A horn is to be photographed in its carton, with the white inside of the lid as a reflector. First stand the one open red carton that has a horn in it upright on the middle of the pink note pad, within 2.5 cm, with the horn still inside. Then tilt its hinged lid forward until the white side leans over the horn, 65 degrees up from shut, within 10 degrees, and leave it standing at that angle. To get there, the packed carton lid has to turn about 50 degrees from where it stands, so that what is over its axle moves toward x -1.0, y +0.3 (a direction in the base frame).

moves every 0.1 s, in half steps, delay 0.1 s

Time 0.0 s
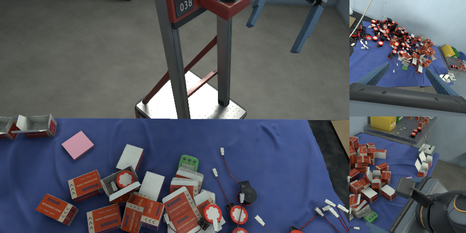C557 R565594366463561430408463515128e542497492

hold
R487508489501504498500
R464520475502512493500
R440532459503520489500
R427538448504526484500
R419544442505530482500
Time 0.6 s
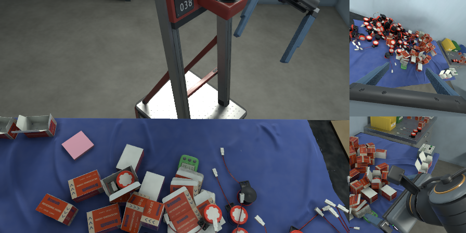C557 R556599360460565435408468524128e547496488

R417544442503530482500
R415544443503530482500
R417544442503530482460
R417546440504530484460
R417546442506528484460
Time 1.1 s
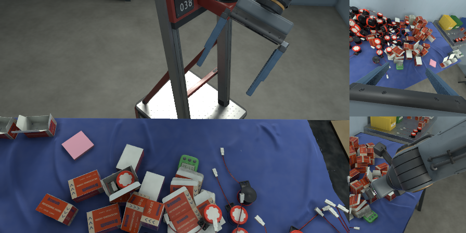C557 R531613343456576451415483550128e555495461

R417546442505530482500
R419544442503530482460
R420544439504530484474
R419544442504528484500
R419548442503528482500
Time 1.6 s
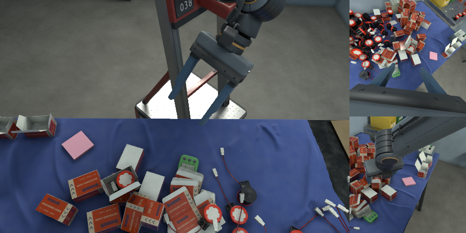C557 R509625327458585467429493570071e549502435

R422550443503530482500
R426558444505530482500
R432564451504528484500
R445560461503522489500
R466550476500512494500
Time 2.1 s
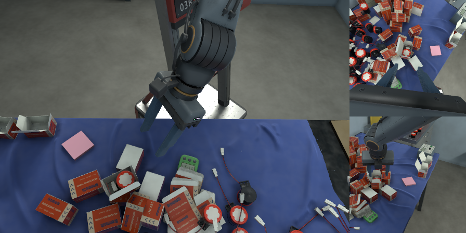C557 R491639315465591480448499585068e539513416

R482536487499506496500
R488522493
R495510495
hold
R500502500
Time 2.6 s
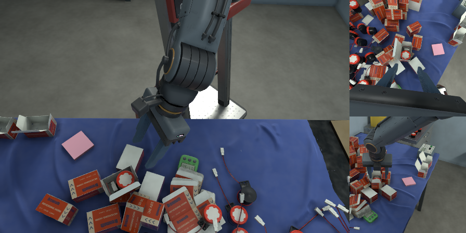C557 R487646312467592481451500587068e535519408

hold
R500500500
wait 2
R498516494
R498544486500496500500
R494570479
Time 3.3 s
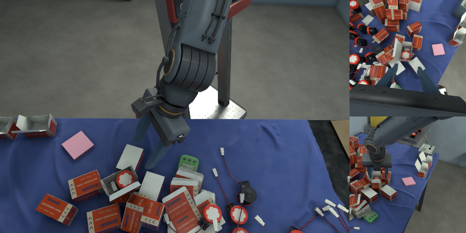C557 R487649311466592481451500587068e534522406

R487580477500496500500
R484580480
R481572483
R482554487
R485538492
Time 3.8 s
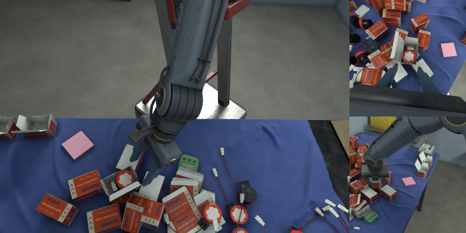C557 R483669306467592481449500586068e529534395

R493520496
hold
hold
R500500500500500500483
hold
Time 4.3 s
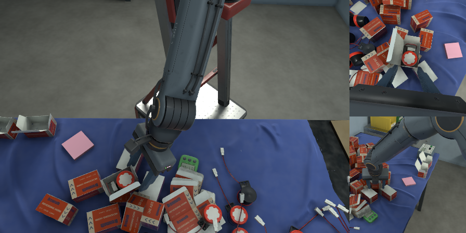C557 R482672305467592480449500586068e528536394

hold
hold
hold
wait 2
R498500501500500500495
hold
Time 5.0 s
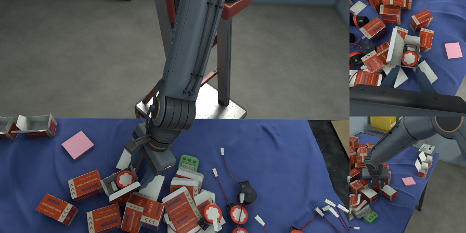C557 R482673305467592481449500586055e528536394

R500500500
hold
hold
R499486502
R497466503
R483446513
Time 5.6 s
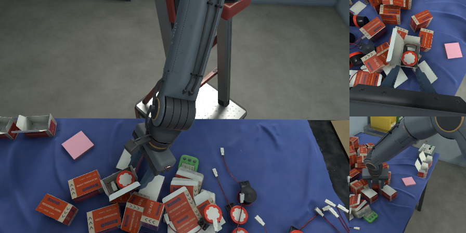C557 R481671305467592481449500586055e528534395

R466438528
R445452547
R430478561
R421496566
R419500567
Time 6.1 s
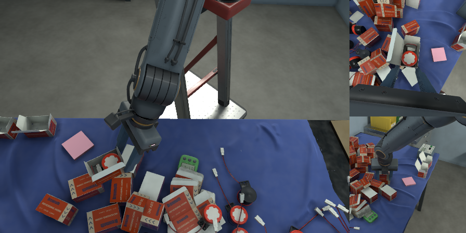C557 R471660315467592480449500586055e524527404

R420506569
R420510569
R422524564
R428542560
R441558550
